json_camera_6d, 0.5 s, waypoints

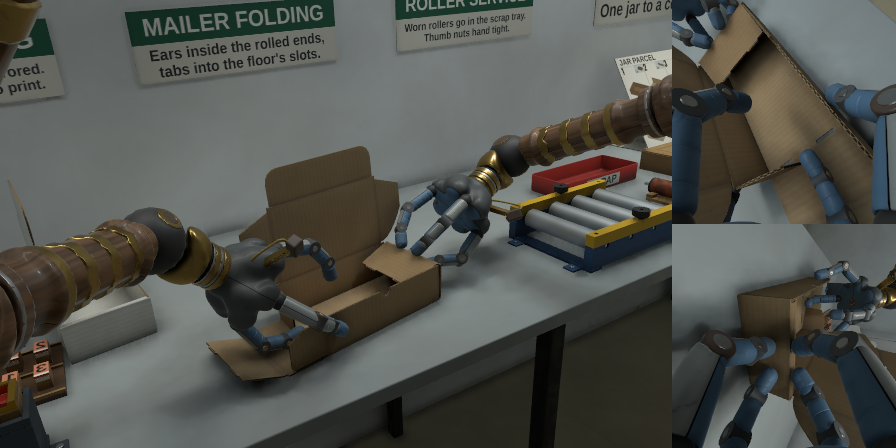R 142 48 967, -70 64 -31, -70 -70 15, 34, tips 0 -27 179, 27 -1 179, -1 27 179, -26 1 178. L -42 131 841, 64 39 66, 61 26 -75, 137, tips 0 73 180, 60 0 178, 0 -84 179, -38 2 176. Base. Camera 1283, -8 -92 -38
{"right": {"position": [0.142, 0.048, 0.967], "rotation": [0.123, -0.323, -0.938, -0.701, -0.698, 0.148], "gripper": 0.034, "thumb": [0.000, -0.027, 0.179], "index": [0.027, -0.001, 0.179], "middle": [-0.001, 0.027, 0.179], "ring": [-0.026, 0.001, 0.178]}, "left": {"position": [-0.042, 0.131, 0.841], "rotation": [0.467, -0.882, 0.070, 0.606, 0.262, -0.751], "gripper": 0.137, "thumb": [0.000, 0.073, 0.180], "index": [0.060, 0.000, 0.178], "middle": [0.000, -0.084, 0.179], "ring": [-0.038, 0.002, 0.176]}, "base": [0.000, 0.000, 0.000]}

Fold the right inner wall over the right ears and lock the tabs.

{"right": {"position": [0.141, 0.053, 0.966], "rotation": [0.132, -0.320, -0.938, -0.707, -0.694, 0.138], "gripper": 0.018, "thumb": [0.000, -0.027, 0.179], "index": [0.015, -0.005, 0.174], "middle": [-0.004, 0.013, 0.172], "ring": [-0.019, 0.007, 0.176]}, "left": {"position": [-0.040, 0.138, 0.842], "rotation": [0.454, -0.889, 0.063, 0.606, 0.256, -0.753], "gripper": 0.134, "thumb": [0.000, 0.072, 0.179], "index": [0.060, 0.000, 0.178], "middle": [0.001, -0.082, 0.178], "ring": [-0.062, 0.005, 0.181]}, "base": [0.000, 0.000, 0.000]}
